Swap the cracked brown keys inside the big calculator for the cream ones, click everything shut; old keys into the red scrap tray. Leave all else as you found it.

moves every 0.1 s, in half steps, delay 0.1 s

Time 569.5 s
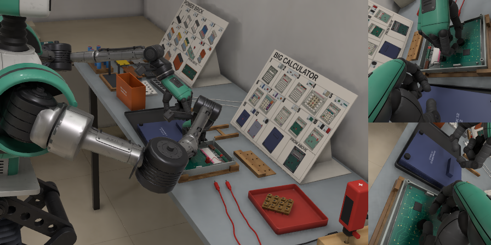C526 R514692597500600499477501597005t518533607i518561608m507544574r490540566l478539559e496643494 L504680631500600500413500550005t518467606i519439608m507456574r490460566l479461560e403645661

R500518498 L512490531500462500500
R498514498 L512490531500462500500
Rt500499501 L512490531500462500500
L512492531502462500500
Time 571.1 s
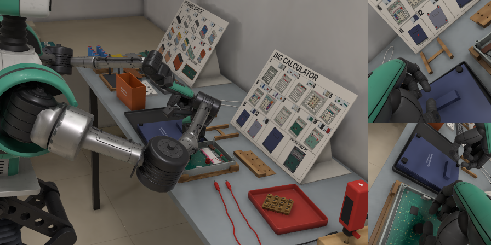C526 R514688597500600500478500597005t517533606i518561608m507544574r490540566l478539559e496642495 L509684643501600500407501463005t518467606i519439608m507456574r490460566l479461559e404648660

Li499500500
Lt500504505i499495506m499500505
Lt500515514i499482515m498495523
Lt499529517i502467516m498473543
Lt498537511i504467509m501448544
Lt498529503i504478500m503449526
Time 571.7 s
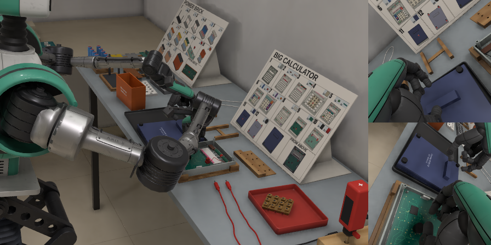C526 R514688597500600500478500597005t517533606i518561608m507544574r490540566l478539559e496642494 L509684643501600500407501463033t518483620i518417624m505452599r490460566l479461559e404648660

Lt498516499i504490499m501463507
Li503496499m500483500
hold
R501498496 L500500500t500498501i500505501m500503500
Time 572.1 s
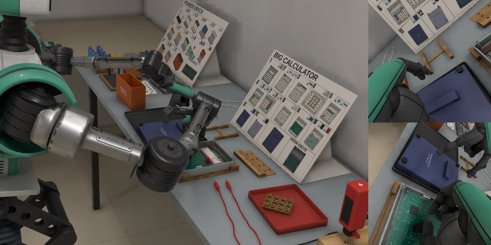C526 R514688597500600500478500597005t517533606i518561608m507544574r490540566l478539559e496642494 L509684643501600500407501463096t515512623i523395625m507396626r490460566l479461559e404648660

R511490478500502500500 L500504500t500492501i500512501m500510499
R524478454500504500500 L500510500500502500500t500489501i500514501m500511500
R535470434500506500500 L500514498t500487501i500511500m500511500
R542464423500506502500e499478437 L498514498i500511500m500512500
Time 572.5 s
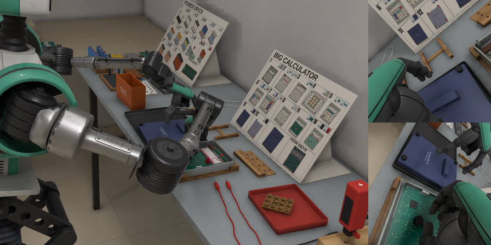C526 R516686592500600500479501598005t517533606i518561608m507544574r490540566l478539559e496642490 L509685643501600500407501464086t515506624i524406626m506404625r490460566l479461560e404648660

R545462417500506502500 L498516500500502500500i500511500m500512500
R545460417500508500500 L500516500t500497498i500511500m500512500
R545462417500508500500 L500516500500502500500t500492499i500512500m500512500
R545462417498508500500 L500516500t500490500i500512500m500512500
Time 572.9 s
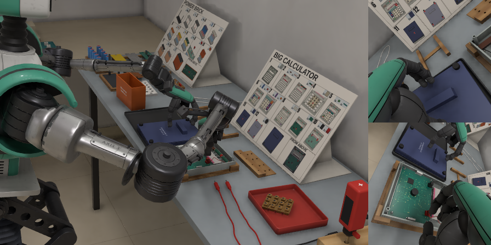C526 R525678575500600500484500599005t517533606i518561608m507544574r490540566l478539559e495637477 L509689643501600500406501465061t515496625i524420626m506418626r490460566l479461560e403649659

R543462419498506500500 L500512500t500489500i500506500m500507500
R542464423500506500500 L500508498500502500500t500489500i500505500m500505500
R535472434500506500500e489478467 Lt500489500m500504500
R526480452498504502500 Lt500499499i500503499m500502499
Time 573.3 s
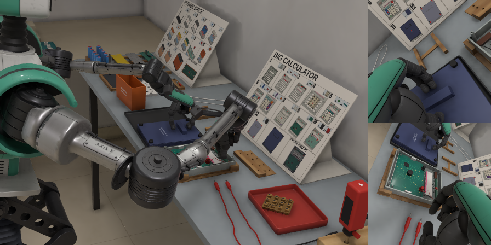C526 R535670558501600501489499599005t517533606i518561608m507544574r490540566l478539559e493634466 L509692643501600500406500466037t515483625i524431626m506430626r490460566l479461560e403650659

R513486474 Lt500493498i499505498m500506498r500500499l500500499
Lt500496500i500499500m500501500r499500500l500501500
L500500502t500494500i500501500m500502500l500500499
Lt501488498i500505499m500504499r500500498l500500498
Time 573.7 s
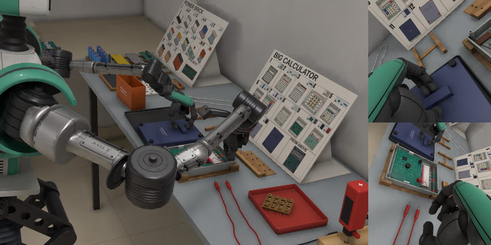C526 R538667551500600500491500600005t517533606i518561608m507544574r490540566l478539559e492631464 L509692643500600500406500466025t515475623i523435624m506435624r490460565l479461559e403650659

Lt500498500i500502500m500501500r500500501l500500501
Lt499499501i500502501m500503501r500500501l500500501
Lt499506501i500501501m500502501
Li500504501m500504501
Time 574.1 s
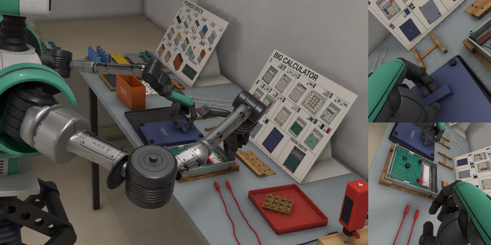C526 R538667551500600500491500600005t517533606i518561608m507544574r490540566l478539559e492631464 L509692643500600500406500466018t515470624i523437625m506436625r490460566l479461559e403650659

Lt500503500i500505500m500505500
Li500506500m500505500
Li500507499m500506499
Li500506500m500506500
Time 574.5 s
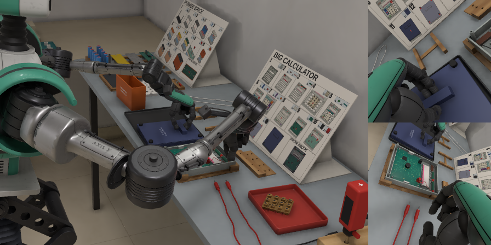C526 R538667551500600500491500600005t517533606i518561608m507544574r490540566l478539559e492631464 L509692643501600500406500466017t515474624i524442626m506442626r490460566l478461559e403650659

Lt500498500i500502499m500501499
Lt501490498i499504498m500502498r500500499l501500499
Lt502482496i498506497m499505497r500500497l501500497
Lt502480494i498508496m499507496
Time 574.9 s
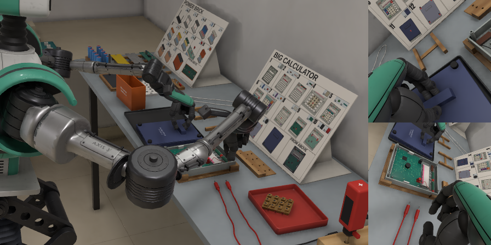C526 R538667551500600500491500600005t517533606i518561608m507544574r490540566l478539559e492631464 L509692643500600500406500466014t515474624i524445625m506445625r490460566l479461559e403650659

Lt502482495r500500497l501500497
Lt502482495i498511496m500509496r500500497l501500498
Ll500500498
Lr500500497l500500498
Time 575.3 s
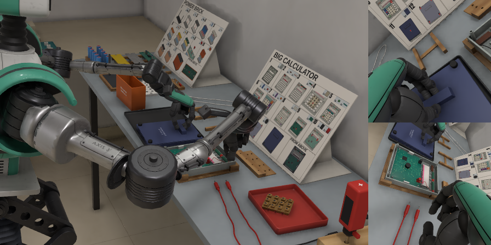C526 R538667551500600500491500600005t517533606i518561608m507544574r490540566l478539559e492631464 L509692643500600500406500466011t515471624i524445625m506445625r490460562l479461556e403650659

hold
L500496500t501481494r500499497l500499498
L500488500
L500472500
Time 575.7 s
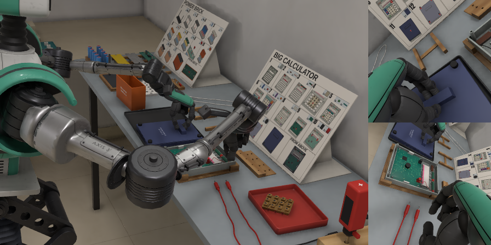C526 R538667551500600500491500600005t517533606i518561608m507544574r490540566l478539559e492631464 L509692643500600500406500466011t515472624i524445625m507445625r490460559l479460553e403650659

L500456498t502481494r500499498l500499499
L501442494
L506438487
L516450470500498500500r500498499l500499499
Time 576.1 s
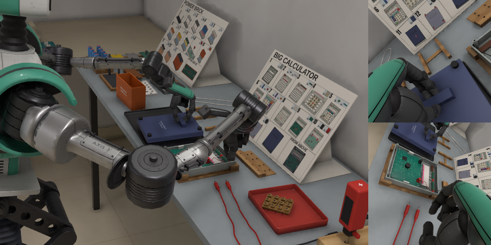C526 R538667551500600500491500600005t517533606i518561608m507544574r490540566l478539559e492631464 L509684643501600500406501466011t515472624i524446625m507445625r490459557l478459552e404648660

L527468448
L537486430500496500500e559502474
L543496417500494502500e566502465
L544500413
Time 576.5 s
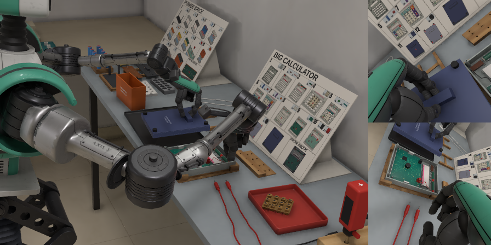C526 R538667551500600500491500600005t517533606i518561608m507544574r490540566l478539559e492632464 L514676633501600500406501465011t515472624i524446625m507445625r490457556l478458551e413647656

L546496413500496500500
L544498413500496498500
R500500500 L543500415500496498500
L536506428500496500500
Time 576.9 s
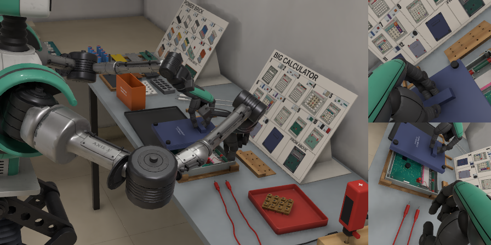C526 R538667551500600500491500600005t517533606i518561608m507544574r490540566l478539559e492632464 L524676615500600500408500461011t515472624i524446625m507445625r490457556l478458551e427648646

L528512444500496500500
L515516466
L506516485
L501510496
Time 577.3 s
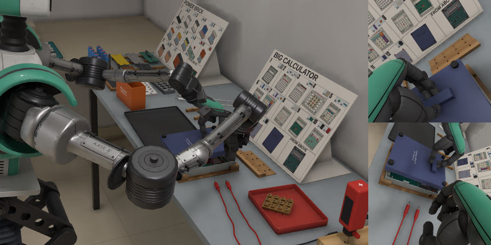C526 R538667551500600500491500600005t517533606i518561608m507544574r490540566l478539559e492632464 L530679602500600500409500459011t515472624i524446625m507445625r490457556l478458551e435648636

hold
hold
Lt503480494i498509497
hold
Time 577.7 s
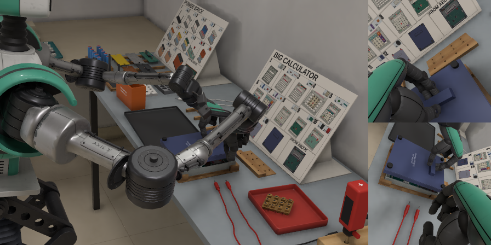C526 R538667551500600500491500600005t517533606i518561608m507544574r490540566l478539559e492632464 L531680602501600500409500459011t515472624i524446625m507445625r490457556l478458551e435649636

L500500502500498502500
L505500503499494506500
L508500503499492506500
L506502501
